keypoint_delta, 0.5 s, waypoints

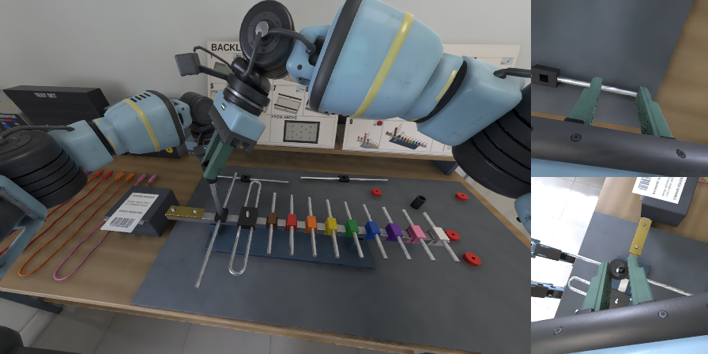R -100 199 249, -52 82 -23, -41 0 91, 21. L -171 379 455, 1 100 0, -99 1 13, 43. Base. Camera 432, 0 67 75, 100 0 0

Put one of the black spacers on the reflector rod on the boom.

R500511500491500519509500480 L500500500 B500500500
